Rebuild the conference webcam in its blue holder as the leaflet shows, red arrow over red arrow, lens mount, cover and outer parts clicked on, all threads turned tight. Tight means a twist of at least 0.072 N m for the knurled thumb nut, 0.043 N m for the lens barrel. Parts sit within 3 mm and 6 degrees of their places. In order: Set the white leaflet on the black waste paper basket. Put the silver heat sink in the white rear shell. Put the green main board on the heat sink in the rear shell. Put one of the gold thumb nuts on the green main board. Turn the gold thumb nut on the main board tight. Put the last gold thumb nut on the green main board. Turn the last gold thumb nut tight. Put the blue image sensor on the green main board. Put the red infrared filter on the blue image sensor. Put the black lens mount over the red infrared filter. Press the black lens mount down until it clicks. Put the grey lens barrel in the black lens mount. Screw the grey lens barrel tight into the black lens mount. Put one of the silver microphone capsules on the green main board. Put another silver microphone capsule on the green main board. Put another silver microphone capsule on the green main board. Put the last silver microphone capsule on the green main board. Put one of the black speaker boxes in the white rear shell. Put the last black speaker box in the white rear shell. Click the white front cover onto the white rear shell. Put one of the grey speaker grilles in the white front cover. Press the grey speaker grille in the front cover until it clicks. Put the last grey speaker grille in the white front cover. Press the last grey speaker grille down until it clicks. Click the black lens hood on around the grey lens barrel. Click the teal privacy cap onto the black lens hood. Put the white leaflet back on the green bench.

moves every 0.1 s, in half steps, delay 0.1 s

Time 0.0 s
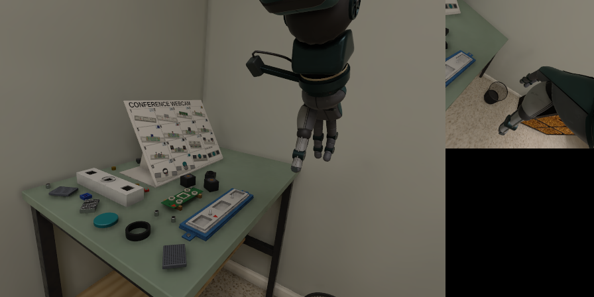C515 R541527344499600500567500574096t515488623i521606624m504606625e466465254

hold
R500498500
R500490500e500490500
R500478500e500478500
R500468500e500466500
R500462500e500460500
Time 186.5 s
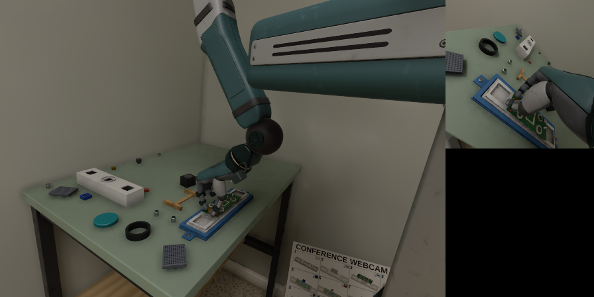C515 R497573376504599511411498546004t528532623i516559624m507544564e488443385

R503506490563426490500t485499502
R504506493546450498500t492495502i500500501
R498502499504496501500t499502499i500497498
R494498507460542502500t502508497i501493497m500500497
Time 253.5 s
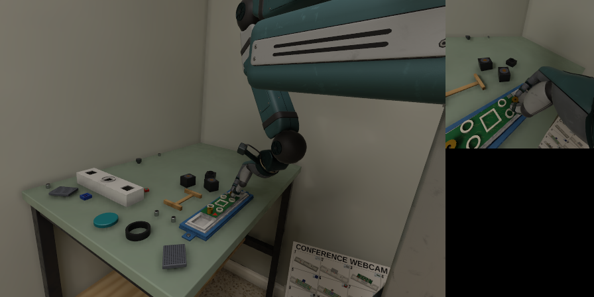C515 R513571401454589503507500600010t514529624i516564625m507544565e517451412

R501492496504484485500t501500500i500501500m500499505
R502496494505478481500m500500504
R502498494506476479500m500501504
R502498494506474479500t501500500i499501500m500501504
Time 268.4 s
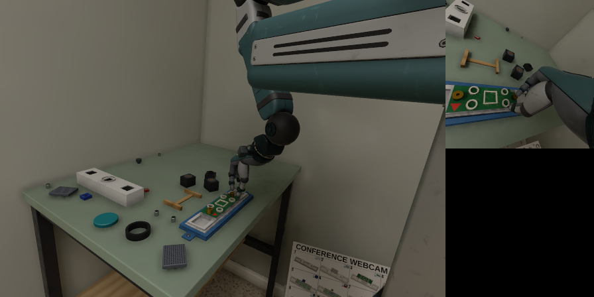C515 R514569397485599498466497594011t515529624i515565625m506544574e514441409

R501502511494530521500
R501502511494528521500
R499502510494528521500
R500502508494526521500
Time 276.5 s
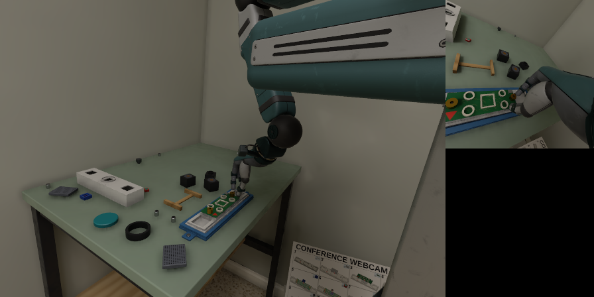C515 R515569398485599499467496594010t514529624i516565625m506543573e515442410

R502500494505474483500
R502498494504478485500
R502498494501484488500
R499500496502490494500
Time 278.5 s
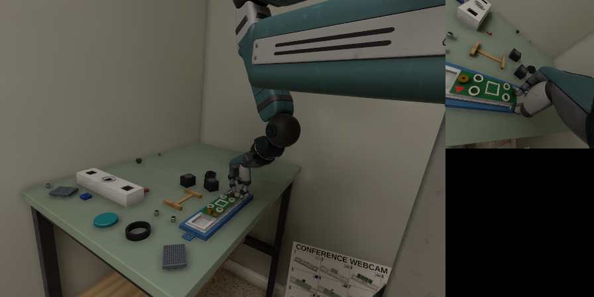C515 R516571396498600503448497585010t514529624i515565625m506543574e512442408

R493526488
R492526490493496496500
hold
hold
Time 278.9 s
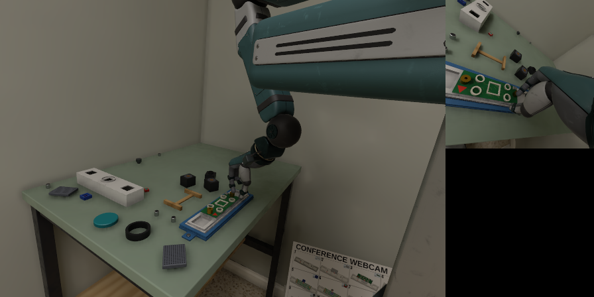C515 R515570395498600503447496585011t514529624i515566626m506543574e512442408

R490526489493496496500
R489526487493494496500
hold
hold
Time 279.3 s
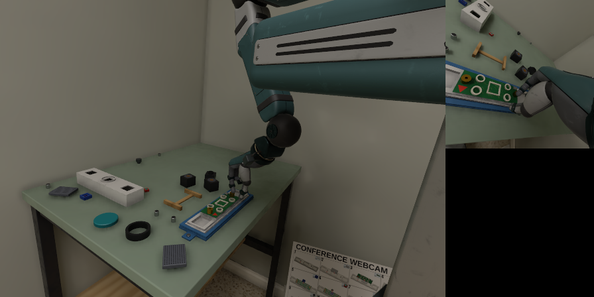C515 R515570395498600503446496584011t514529624i515566626m506543574e511442408

R487528488493496496500
hold
Ri501499500
hold
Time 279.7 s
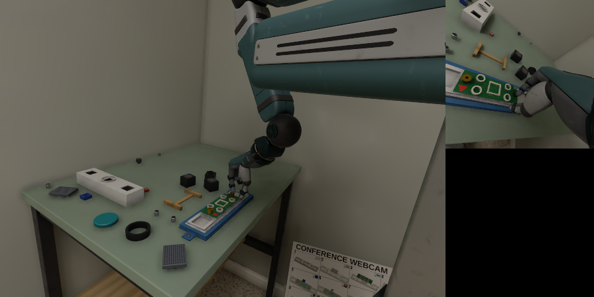C515 R515570395498600504446496584011t514529624i515566626m506543574e511442408

hold
R487526486t501499500
hold
R489518493493498496500i501498500
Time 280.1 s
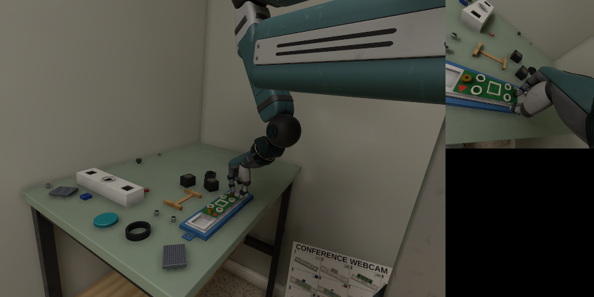C515 R515570395498600503446496584012t515528624i515566625m506543574e511442408

R494508498493500496500
R496500499493502496500
R498494499i501498500
R498492499498500499500
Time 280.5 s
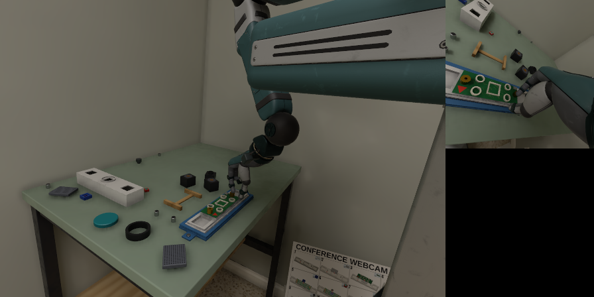C515 R515570395500600501447499585012t515528624i515565625m506543574e512440408

R500496500i499500500
Ri499501500
hold
R500498500
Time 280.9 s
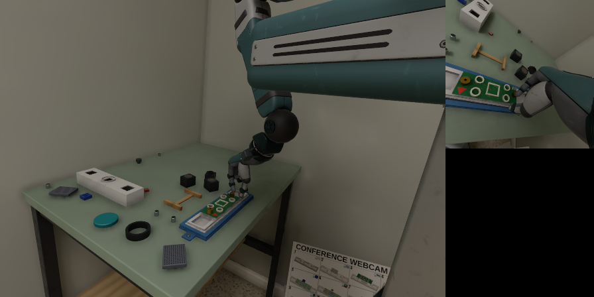C515 R515569395500600501447499585011t515528624i515565625m506543574e512438408

R498486499
R492476500500498500500
R471482499500490500500
R447494498500482500500t500494500i500506500
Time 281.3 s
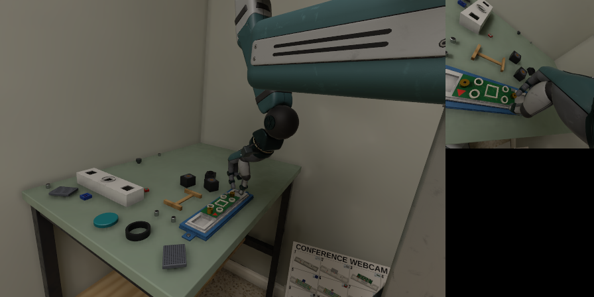C515 R514566395500600500446500584011t515528624i515565625m506543574e511433405

R418502497500476500500
R398502496500472500500
R390500494498472499500
R388498493500474500500
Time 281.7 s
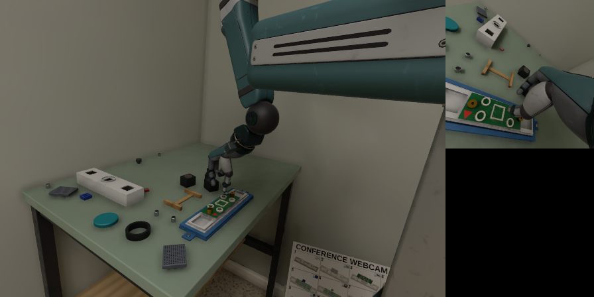C515 R499566395500600500433500574019t515523624i515570625m506543574e502430397

R388498493499476502500
R388500493499478502500
R388500493500480500500
R388500493500482500500
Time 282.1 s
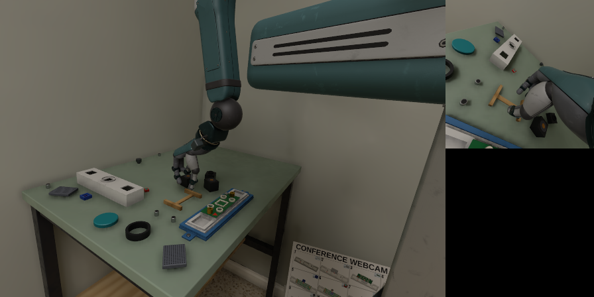C515 R475566395500600500421500561020t515522624i515571625m506543574e493425386

R388498493499484502500
R388498493499486502500
R390500494500486500500
R390500494500488500500
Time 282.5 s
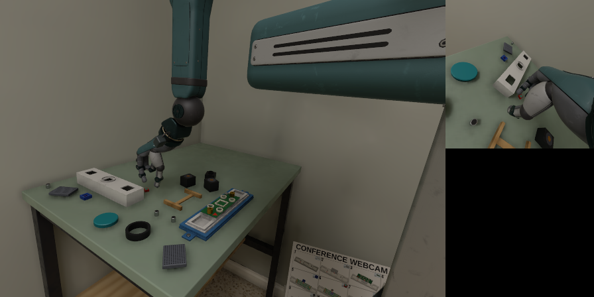C515 R451566394500600500414500550020t515522624i515571625m506543574e487425377

R390500494499490502500
R390500494499490502500
R394500493500490500500
R404502495501492502500
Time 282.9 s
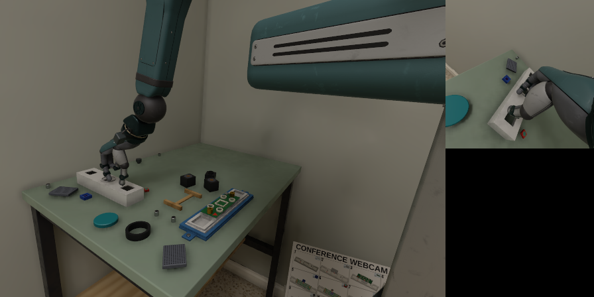C515 R424566393501600500409501542020t515522624i515571625m506543574e481432370

R424520497501494502500
R447538496499496502500
R472542497
R492534500
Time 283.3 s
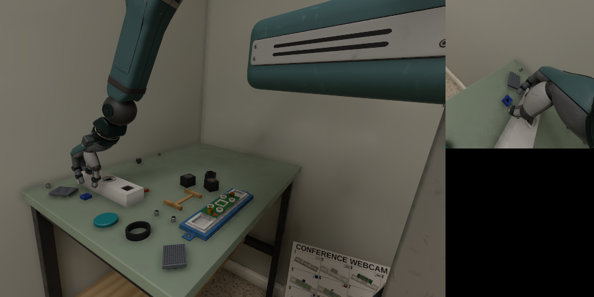C515 R409571392500600500407500538020t515522624i515571625m506543574e478443368

R500518500
R502506501
hold
hold
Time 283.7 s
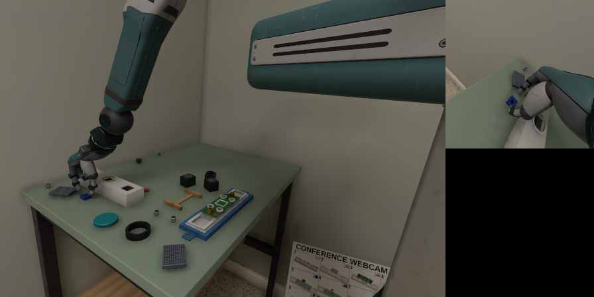C515 R409575392500600500408500538020t515522624i515571625m506543574e478446368

hold
R500500500
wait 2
R502500501498504501500
R504498501493510502500
R503496503490518506500
R505496503488520507500
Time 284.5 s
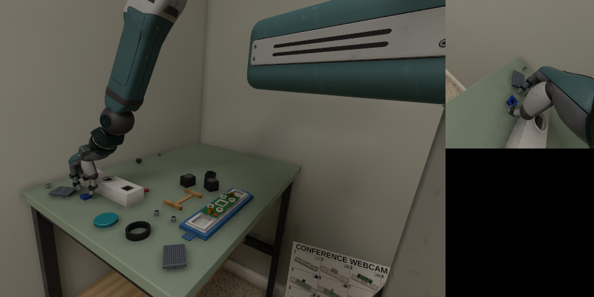C515 R409574392499600498409500541020t515522624i515571625m506543574e478446369

R505498503488520507500
R504498501488518505500
R502502501493512504500
R502506501497506503500
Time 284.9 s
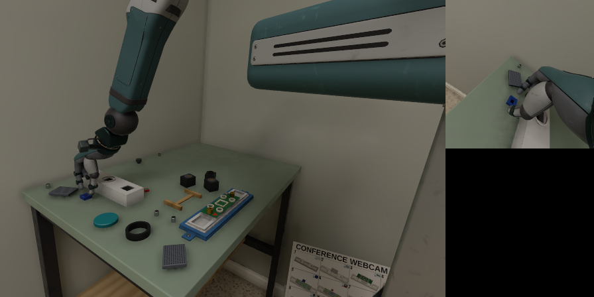C515 R410574392493599489416500554020t515522624i515571625m506543574e478445369

R502506501
hold
hold
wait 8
R497506503496504501500
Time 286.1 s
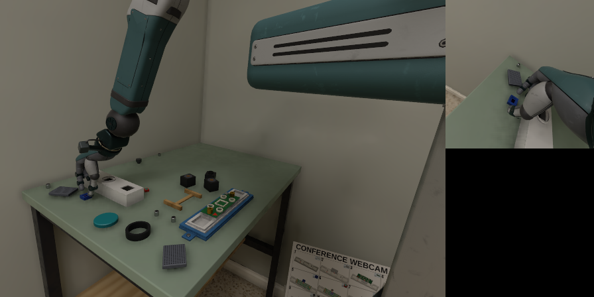C515 R410575392491599488417499556020t515522624i515571625m506543574e478446370

R495512505495508503500
R497518505495506503500
R499520502498504501500
R499512502
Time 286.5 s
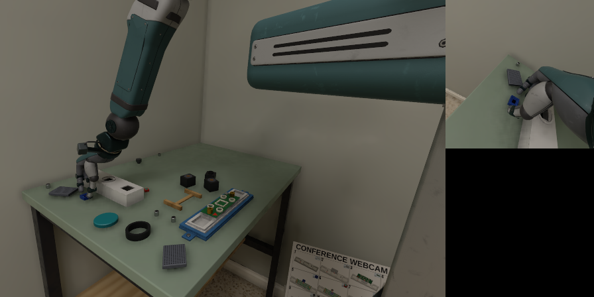C515 R409577393489598486420500559020t515522624i515571625m506543574e478448370

hold
R502502501
Rt500506500i500495500
Rt500511500
Ri500495500
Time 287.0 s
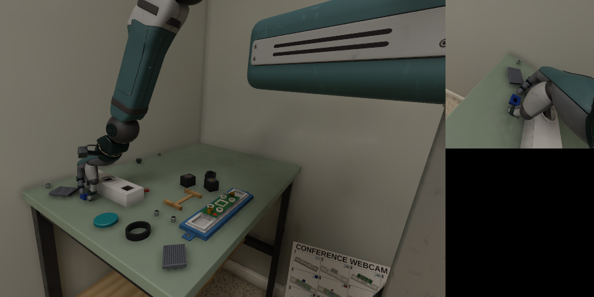C515 R409579393489598486420500560019t515523624i515570625m506543574e478450370

Rt500505500i500495500
Rt500503500i500495500
R500502500t500502499i500497499
Rt500506498i501494498m500500498
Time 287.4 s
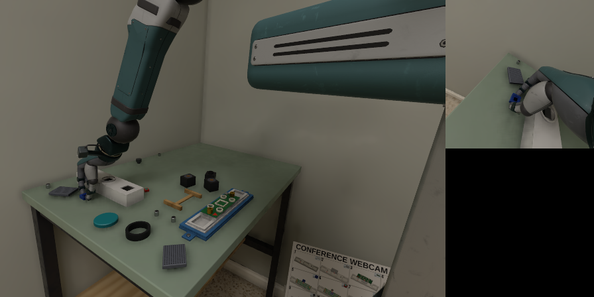C515 R409578393489598486420500560009t516530625i515565626m506543574e478450370

Rt500510497i501491497m500500497
R500502500500498500500m500500497
R500500500505492497500t500510497m500500497
R498500499510484494500t500509498m500500497
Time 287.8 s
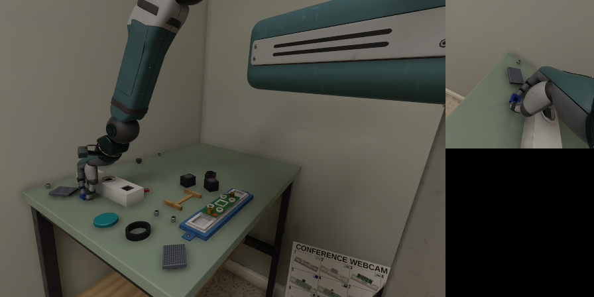C515 R409579393490598486419500559008t516531624i515564625m506544571e478450370

R497500497513478491500t500508498i501493498m500500497
R497500497515476491500t500504499i500496499m500500497
R497500497517474492500i500497499m500500497
R499500496517474492500
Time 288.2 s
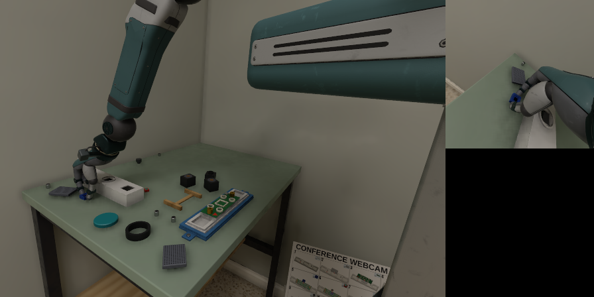C515 R409579393497600495411500545008t515531624i515564625m506544567e478450369

R499500496519474493500
R499500496518474494500
R499500496516478496500
R501502498511484497500
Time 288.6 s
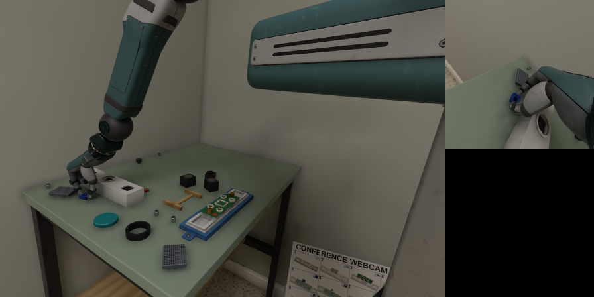C515 R409579393502600508404500527008t515531624i515564625m506544566e477450368

R500502500507490498500
hold
Ri501496499m500500501
Rt500505499i501495499
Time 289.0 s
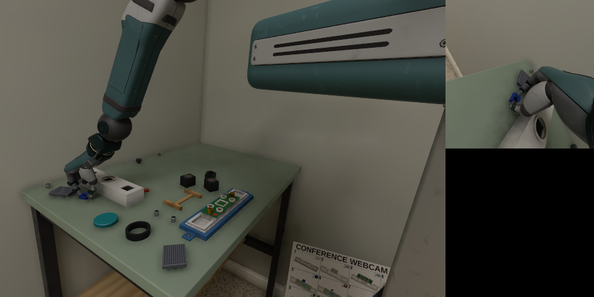C515 R409579393503599513402500521008t515531624i515564625m506544566e477450368

Rt500506499i501494499m500501500
Rt501507498i501493498m500501498
Rt501508498i501492498
Rt501509498i501491498m500501498
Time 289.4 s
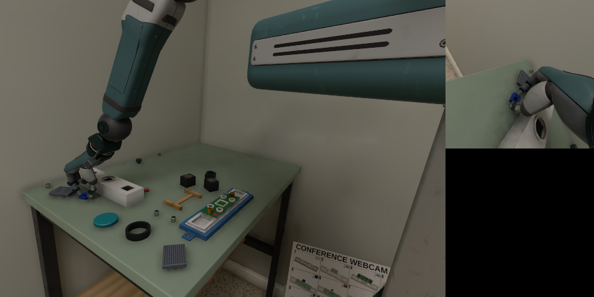C515 R409579393503599512402500521008t515531624i515564625m507545565e477450368

Rt501507498i501493498m500500499
Rt500502499i500498499m500500501
Rt500499500i500501500
Rt500497500i500503500
Rt500496500i500503500
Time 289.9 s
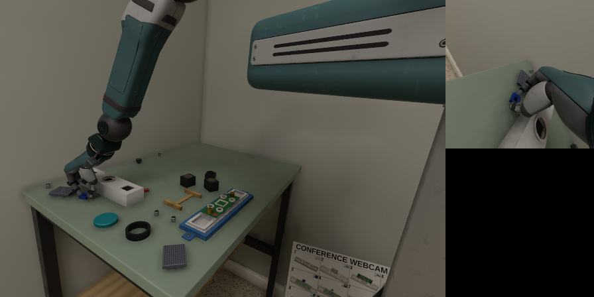C515 R409579393503599512402500521010t515530624i515566625m507545565e477450368

Rt500497500i500503500
hold
Rt500498500
Ri500502500
hold
R500500500t501499501i500502501
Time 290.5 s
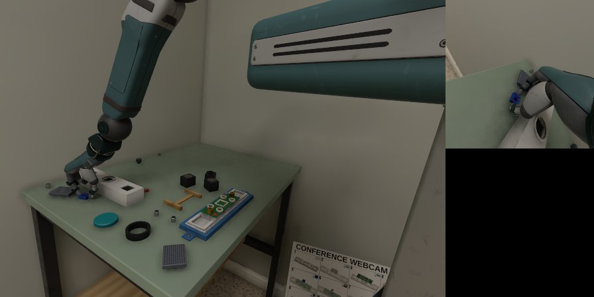C515 R409579393503599512402500521014t515527624i515568625m507545565e477450368

hold
Rt501499501
hold
R498502499504494499500
R496504499509488498500i500501500
R496504499509488498500
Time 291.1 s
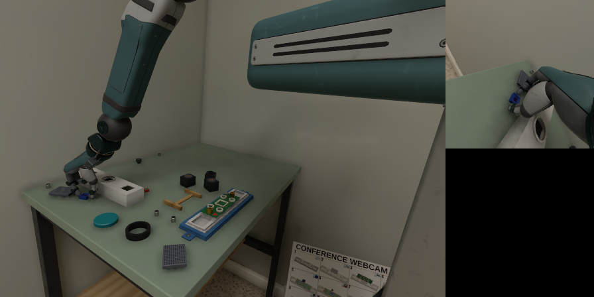C515 R408578393503599515401500517016t516526625i515569626m507545565e477450367

R498504501508490500500i500500499
Rt499501499i500498499
R500504500502498501500i500498500
Rt498502499
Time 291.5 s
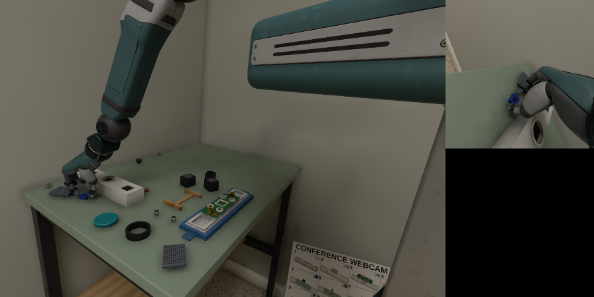C515 R408578393502598519401500512015t516526624i515568625m507545565e477450367

Rt499504500i500497500m500499509
Rt499503500i500496500
Rt500503500i500496500
Rt500503500i500496500
Rt500503500i500496500
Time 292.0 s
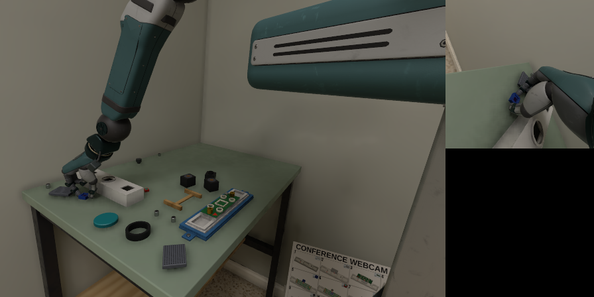C515 R408578393502598519401499512011t515529624i515565625m507544574e477450367

Rt500499500i500499500
Rt501503499i501496499m500500499
Rt501507498i501492498m500500497
Rt501510498i501490497
Rm500500497
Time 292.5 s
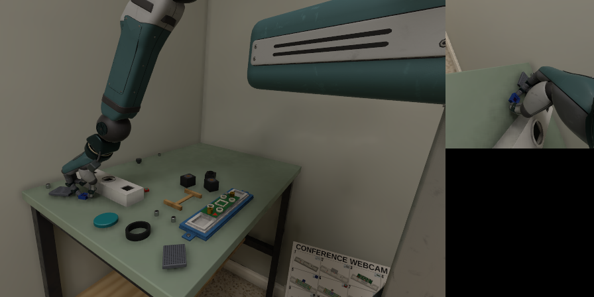C515 R408578393502598519401499512009t515530624i515563625m507544572e477450367

Rt501510498m500500497
Rm500500497
Ri502490497m500500497
Rm500500497
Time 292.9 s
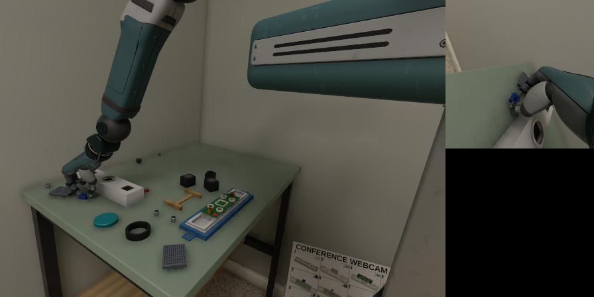C515 R408578393502598519401499512008t515531624i515563625m507544569e477450367

hold
R500492500m500500497
R500470500
R504448501t501508498i501492498m500500497
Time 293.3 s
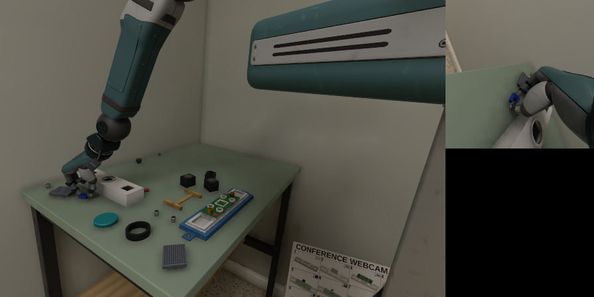C515 R408577393502598519401500512008t515530624i516562625m507544565e477450367

R511436499t500505499i500496499m500501498
R530446498t500504499m500501500
R554468498501502498500m500500502
R579488498501504498500t501505499i501494499
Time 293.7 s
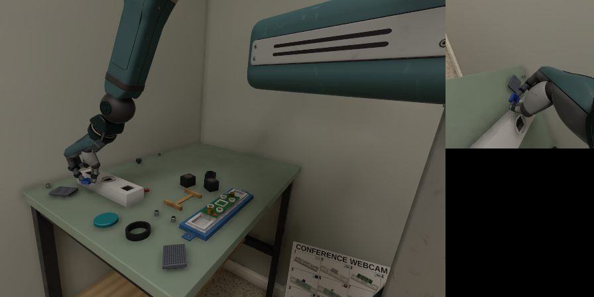C515 R414565392502598520401500513009t515530624i515563625m507545564e479434367

R596496498500506500500t501507498i501493498m500500501
R604500497500508500500t501508498i501492498m500500499
R607502495501508498500t501509498i501491498
R606502497501508498500t501510497i501490497m500500498
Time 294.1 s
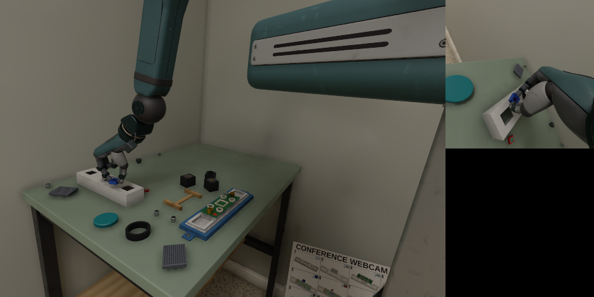C515 R436565391503598520402499518008t515530624i515563625m507544564e483427371

R604500497501508498500
R606500497501510498500
R606500497501510498500
R606502499501512498500
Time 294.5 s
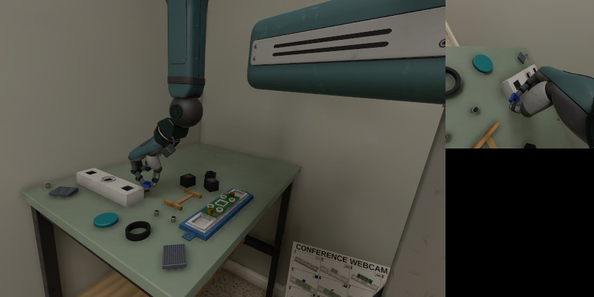C515 R456565390504598520403500523008t515530624i515562625m507545563e485425374

R606502499501512498500
R606502497501514498500
R606500497502516501500
R606500499502516501500
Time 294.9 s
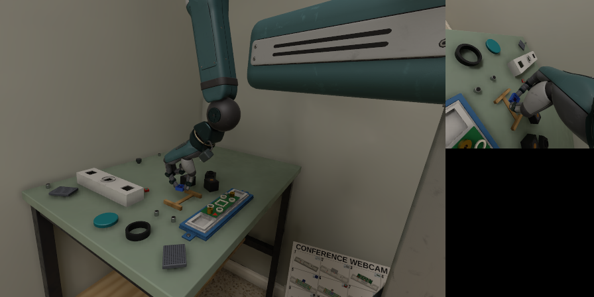C515 R482565388507598520406499534008t515530624i515562625m507545563e490427383

R604502499501518498500
R591508499501518498500
R577516500501516498500
R552524499501512498500t500508498i501492498
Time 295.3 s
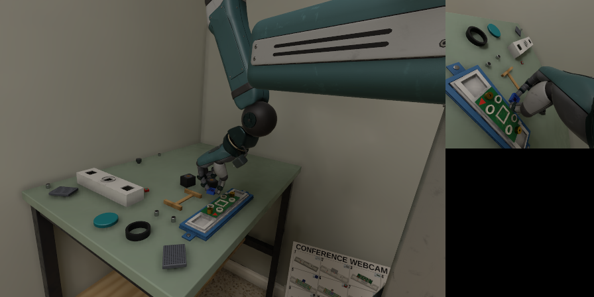C515 R499566388509598519411500545008t515530624i515562625m507545563e495432391

R527528501t500505499i501496499
R510524503t500504499m499500502
Ri501496499
Rm500500503
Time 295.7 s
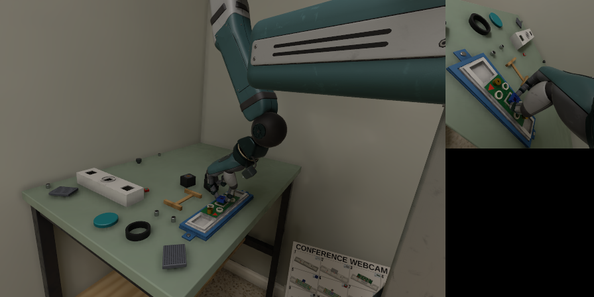C515 R505571388511598519412500548009t515530624i516563625m506544564e497440396

hold
R500500500
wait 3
R502504501
R502508501500502500500
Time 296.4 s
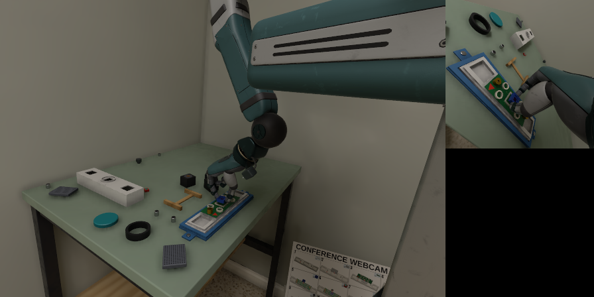C515 R505571388511598519412500548009t515530624i516563626m507544566e497440396

R500508500
R501508498
R501504498500500500500
hold
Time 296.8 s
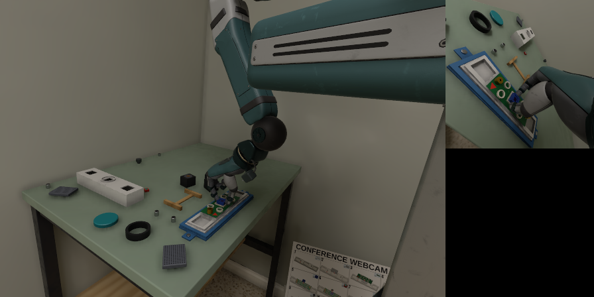C515 R505573388511598519413500549009t515530624i516563626m507544566e497442396

hold
Rt501503500i500497499
Rt500501500i500499500
Rt500499500i500501500
